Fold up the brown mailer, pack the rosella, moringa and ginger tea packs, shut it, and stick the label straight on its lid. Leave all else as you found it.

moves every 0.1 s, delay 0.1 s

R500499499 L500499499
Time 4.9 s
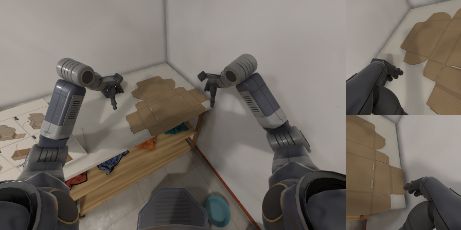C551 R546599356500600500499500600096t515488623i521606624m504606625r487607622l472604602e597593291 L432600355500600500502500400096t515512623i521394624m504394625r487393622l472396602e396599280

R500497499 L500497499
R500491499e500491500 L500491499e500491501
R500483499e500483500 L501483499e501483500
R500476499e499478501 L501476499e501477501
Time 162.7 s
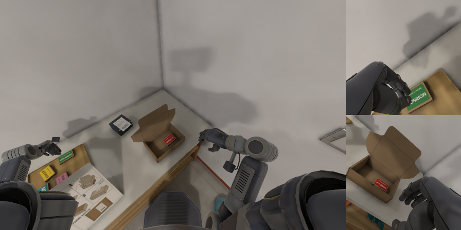C550 R540633308489599513435483574039t515520625i521573626m504574626r487574622l473576609e539635232 L330669315499600500567500426005t515464624i521445626m504443625r488443622l472442610e387605228

L492499489500497500500t500526500i500474500m500476501r500476500l500477501
L491498488500497500500t500527500i500474500m500476501r500474500l498474497
L490498486500496500500t500525500i500477500m500474500r500481500l500481496
L488499485500495500500t500517499r500484499l501485494
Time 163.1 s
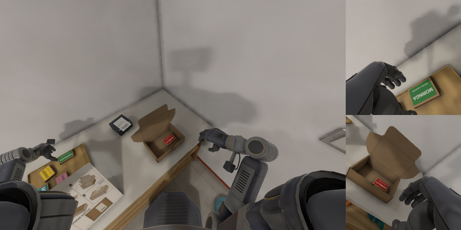C550 R540633308489599513435483574039t515520625i521573626m504574626r487574622l473576609e539635232 L327669311500600500570500428061t515491625i521415626m504416626r488416622l471414610e387605227

L487499484500495500500i500492499r500489499l501491496
L487499483500495500500
L488499483500496500500
L488499483500496500500
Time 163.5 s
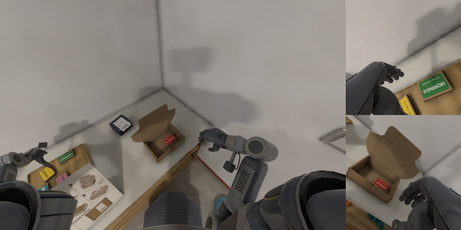C550 R540633308489599513435483574039t515520625i521573626m504574626r487574622l473576609e539635232 L320669303500600500575500434095t515508624i521399626m504398626r488398621l472399604e386604225

L487499483500495500500
L488499484500495500500
L489499486500496500500
L491498488500497500500
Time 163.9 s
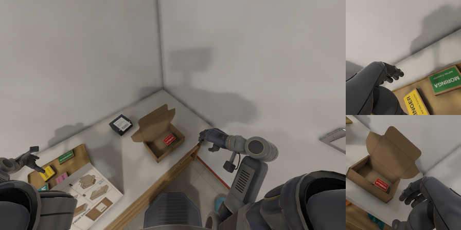C550 R540633308489599513435483574039t515520625i521573626m504574626r487574622l473576609e539635232 L315669297500600500579500439095t515508624i521399626m504398626r488398621l472399604e386603223

L492498488500497500500
L493499489500497500500
L496499493
hold
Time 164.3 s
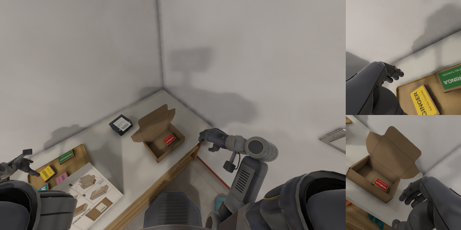C550 R540633308489599513435483574039t515520625i521573626m504574626r487574622l473576609e539635232 L311669293501600500582499443095t515508624i521399626m504398626r488398621l472399604e386602223

hold
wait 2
L502511500
L502523500500499501500
L502530500
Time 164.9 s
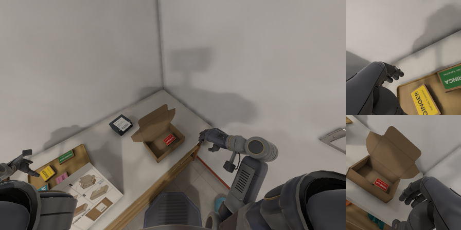C550 R540633308489599513435483574039t515520625i521573626m504574626r487574622l473576609e539635232 L310671292501600500582499443095t515508624i521399625m504398626r488398621l472399604e386603223

L501532500
L501529500
L502523499
L501519499
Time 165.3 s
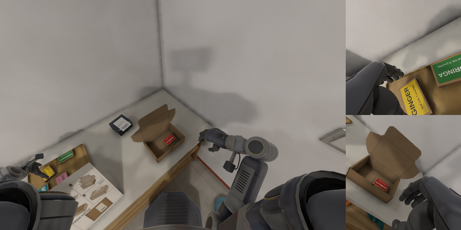C550 R540633308489599513435483574039t515520625i521573626m504574626r487574622l473576609e539635232 L311684293500600500583500444095t515508624i521399625m504398626r488398621l472399604e387607229

L501516498
L501509499
hold
L501499499
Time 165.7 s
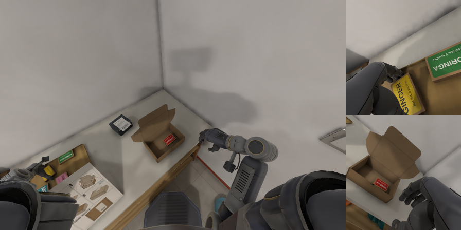C550 R540633308489599513435483574039t515520625i521573626m504574626r487574622l473576609e539635232 L311692293500600500583500444095t515508624i521399625m504398626r488398621l472399604e388608234

hold
Lt500494501i500504500m500503500r500505500l501503502
Li500505500m500504500r500506500l501504502
Lt500495500i500504500m500504500r500506500
Lt500497500i500504500m500504500r500506500l500502501
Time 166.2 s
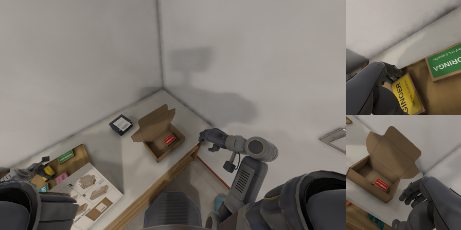C550 R540633308489599513435483574039t515520625i521573626m504574626r487574622l473576609e539635232 L311692293500600500583500444088t515504625i521403626m504400626r488402621l472401605e388608234

Lt500499500i500504500m500505500r500506500l500504502
Lt500502500i500499500r500501500
Lm500505500l500504502
Lm500505500l500504502
Lm500505500r500499500l500504501
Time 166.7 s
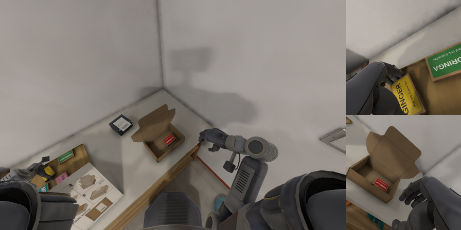C550 R540633308489599513435483574039t515520625i521573626m504574626r487574622l473576609e539635232 L311692293500600500583500444085t516505624i521404626m504405625r488406621l472406608e388608234

Lt500497501m499500500r500501500l500501500
Lt500492501i500503500l500498499
Lt500487502i500505501m500501500r500502500
Li500505501m501504500r500503500
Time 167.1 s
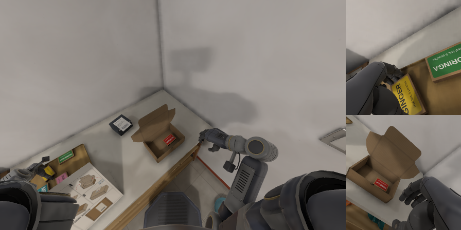C550 R540633308489599513435483574039t515520625i521573626m504574626r487574622l473576609e539635232 L311692293500600500583500444084t516504625i521404626m504406625r488406621l473412610e388608234

Lt499490501i500505501m501506500
hold
Lr500504501
Lm500505500
hold
L501496499r500502500
L501483499
L501468499
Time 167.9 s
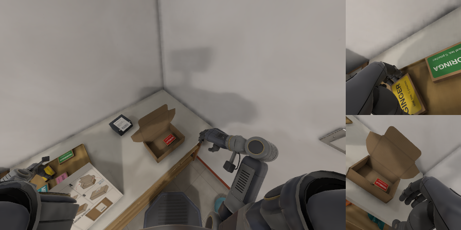C550 R540633308489599513435483574039t515520625i521573626m504574626r487574622l473576609e539635232 L311691292500600500583500444080t516502625i521406626m504407625r488407622l473412609e388608233

L503459500e499493479
L506456502501500500500
L515460509
L527467517501501501500
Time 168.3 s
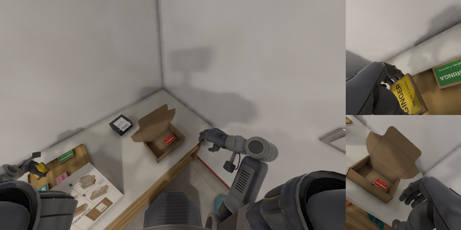C550 R540633308489599513435483574039t515520625i521573626m504574626r487574622l473576609e539635232 L312675293499600500583501444080t516502625i521406626m504407625r488407622l473412609e388605224

L536478524501502501500
L542487528501502501500
L544491530501502501500
L545492530501502501500t498491501i500503500
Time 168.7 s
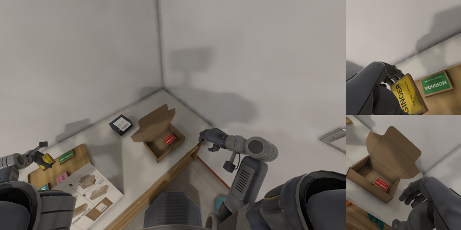C550 R540633308489599513435483574039t515520625i521573626m504574626r487574622l473576609e539635232 L326665303498600502582503442080t516502625i521406626m504407625r488407622l473412609e390607220

L545492529502502501500
L544492529502502501500
L544492529501503501500
L545492529501503501500
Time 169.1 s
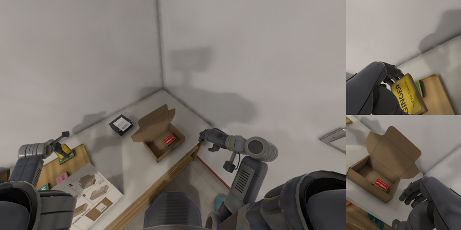C550 R540633308489599513435483574039t515520625i521573626m504574626r487574622l473576609e539635232 L345662316496600504580506440080t515502625i521406626m504407625r488407622l473412609e393612223

L544492529501502501500
L545492528501502501500
L547490523502502501500
L549490517502502501500
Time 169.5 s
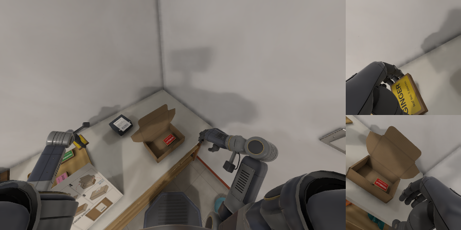C550 R540633308489599513435483574039t515520625i521573626m504574626r487574622l473576609e539635232 L364659329494600506578508438080t515502625i521406626m504407625r488407622l473411609e395615230

L551489505502502502500
L551489494502503502500
L548489482502502502500
L547489475502502502500
